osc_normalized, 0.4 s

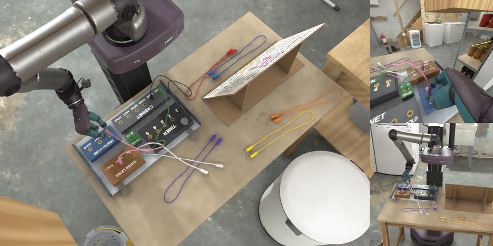R 149 -232 59, 44 40 -81, 71 -70 5, 0, tips 14 37 123, 16 60 126, 6 45 64, -10 43 57, -22 41 52. Base. Camera 696 -234 1149, -33 21 -92, 63 77 -5

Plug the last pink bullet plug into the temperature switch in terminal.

[-0.002, 0.003, -0.010, 0.000, 0.000, 0.000, 1.00, 0.000, 0.000, 0.000, 0.000, 0.000, 0.000, 0.000, 0.000, 0.000, 0.000, 0.000, 0.000, 0.000, 0.000, 0.000, 0.000, 0.000, 0.000]
